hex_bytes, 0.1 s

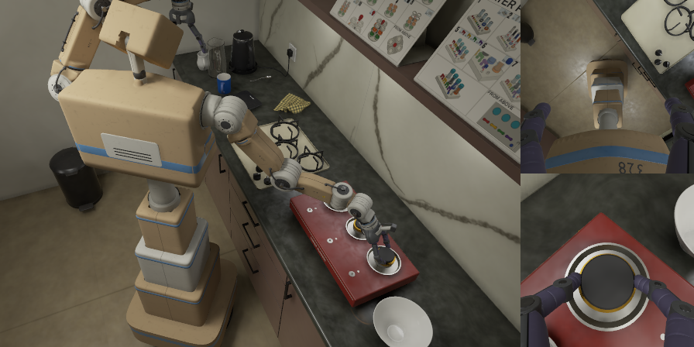R 487 1206 787, 52 82 -25, -43 0 -90, 56, tips 0 -36 146, 0 36 146. L -258 736 1370, 0 100 0, 97 0 -23, 126, tips 0 75 146, 0 -74 147. Base. Camera 1333, 2 72 70, 100 -3 0

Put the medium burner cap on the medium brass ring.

800800800800800800AA980079980D80089A81A800800800800800800000800800800800800800800800800
